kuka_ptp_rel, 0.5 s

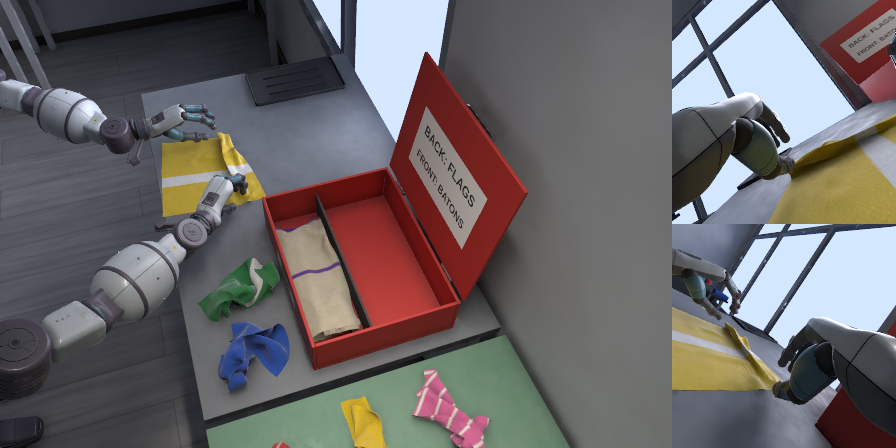R joints 97 38 -88 80 18 3 55, 921 -23 55, 45 46 -77, 52 56 64, 29, tips 21 31 154, 30 80 155, 6 80 154. L joints 68 47 -58 97 -42 -43 99, 901 253 66, 81 1 -58, -58 0 -81, 27, tips 21 -34 154, 30 -81 154, 6 -82 154. Torso joints 406. Base. Camera 848 -1112 1254, 20 59 -78, 95 -32 0

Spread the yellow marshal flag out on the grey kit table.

R: PTP_REL {A1 -22.90, A2 0.60, A3 25.45, A4 21.73, A5 -22.97, A6 -27.71, A7 6.86}
R: GRIP(24.8)
R: SET_thumb({thumb_x 1.0, thumb_y 1.5, thumb_z -0.8})
L: PTP_REL {A1 -1.81, A2 6.98, A3 -0.30, A4 11.18, A5 7.12, A6 -4.70, A7 -4.33}
L: GRIP(26.8)
